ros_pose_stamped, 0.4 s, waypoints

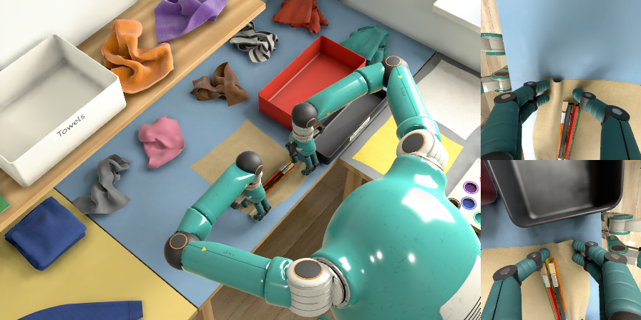R 420 -184 17, -1 1 -100, -99 15 1, 34, tips 0 -26 145, 12 25 147, -12 25 147. L 433 36 17, -1 -1 -100, 100 1 -1, 34, tips 0 27 145, 12 -25 146, -12 -25 146. Base. Camera -197 725 1614, 40 -41 -82, -76 -65 -4
right_pose: {position: {x: 0.4197, y: -0.1839, z: 0.0172}, orientation: {x: 0.652, y: -0.758, z: -0.008, w: 0.002}}
right_gripper: {position: 0.0336}
right_thumb: {thumb_x: 0.0000, thumb_y: -0.0258, thumb_z: 0.1452}
right_index: {index_x: 0.0115, index_y: 0.0251, index_z: 0.1468}
right_middle: {middle_x: -0.0115, middle_y: 0.0248, middle_z: 0.1470}
left_pose: {position: {x: 0.4333, y: 0.0358, z: 0.0168}, orientation: {x: 0.705, y: 0.709, z: -0.004, w: 0.000}}
left_gripper: {position: 0.0344}
left_thumb: {thumb_x: 0.0000, thumb_y: 0.0266, thumb_z: 0.1451}
left_index: {index_x: 0.0115, index_y: -0.0248, index_z: 0.1462}
left_middle: {middle_x: -0.0115, middle_y: -0.0251, middle_z: 0.1463}
base: {forward: 0.0000, left: 0.0000, turn_left: 0.000}

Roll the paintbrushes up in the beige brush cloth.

right_pose: {position: {x: 0.4197, y: -0.1839, z: 0.0132}, orientation: {x: 0.657, y: -0.754, z: -0.008, w: 0.007}}
right_gripper: {position: 0.0227}
right_thumb: {thumb_x: 0.0000, thumb_y: -0.0188, thumb_z: 0.1431}
right_index: {index_x: 0.0115, index_y: 0.0192, index_z: 0.1447}
right_middle: {middle_x: -0.0115, middle_y: 0.0186, middle_z: 0.1447}
left_pose: {position: {x: 0.4333, y: 0.0357, z: 0.0129}, orientation: {x: 0.705, y: 0.709, z: -0.004, w: 0.000}}
left_gripper: {position: 0.0203}
left_thumb: {thumb_x: 0.0000, thumb_y: 0.0166, thumb_z: 0.1420}
left_index: {index_x: 0.0115, index_y: -0.0179, index_z: 0.1440}
left_middle: {middle_x: -0.0115, middle_y: -0.0171, middle_z: 0.1442}
base: {forward: -0.0002, left: -0.0001, turn_left: 0.000}
